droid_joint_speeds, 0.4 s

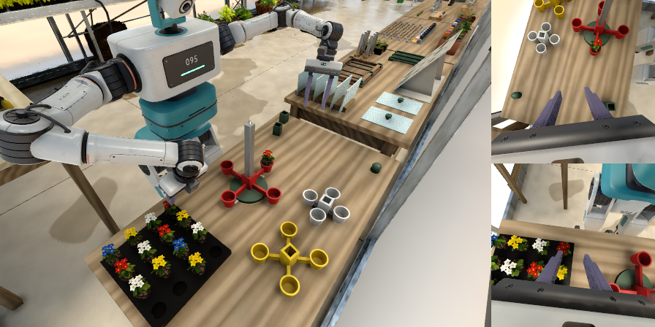R joints 105 53 -121 112 -67 84 -128, 306 -252 133, -43 2 -90, 2 100 1, 53. L joints 124 76 -120 103 -67 77 -46, 442 343 239, 11 -32 -94, -94 -34 0, 58. Torso joints 323. Base. Camera 787 -501 749, -46 56 -69, 77 64 0

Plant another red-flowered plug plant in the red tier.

[0.04, 0.28, -0.06, 0.20, -0.11, 0.09, -0.06, 0.58, 0.00, 0.00, 0.00, 0.00, 0.00, 0.00, 0.00, 0.55, 0.000, 0.000, 0.000, 0.000]
